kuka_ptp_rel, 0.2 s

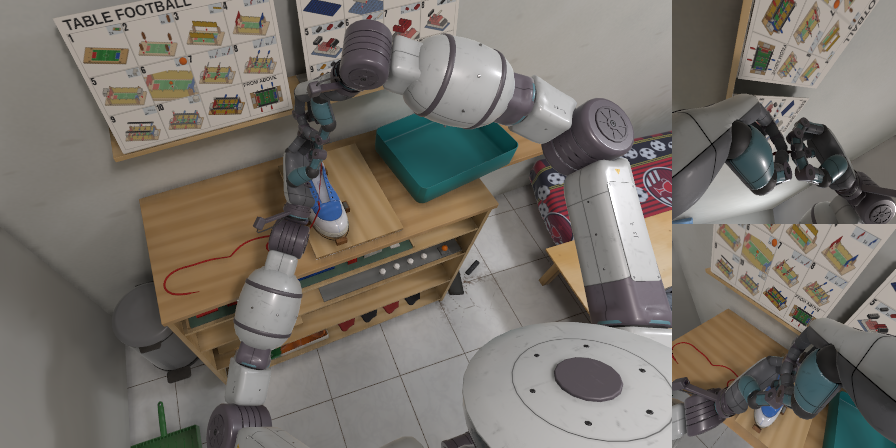R joints 141 23 -79 87 86 -83 57, 793 78 1169, -17 14 -98, 97 21 -13, 0, tips 25 50 133, 29 64 135, 9 56 79. L joints 70 29 -32 105 35 13 144, 797 61 1164, -6 -58 81, -99 11 0, 0, tips 24 -49 134, 28 -65 136, 9 -55 92. Torso joints 315. Base. Camera 176 271 1826, 51 -20 -84, -37 -93 0

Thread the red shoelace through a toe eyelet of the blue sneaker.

L: SET_thumb({thumb_x 1.1, thumb_y -0.4, thumb_z -2.2})
L: SET_index({index_x 0.4, index_y 1.4, index_z -1.3})
L: SET_middle({middle_x 0.0, middle_y 0.1, middle_z -2.0})
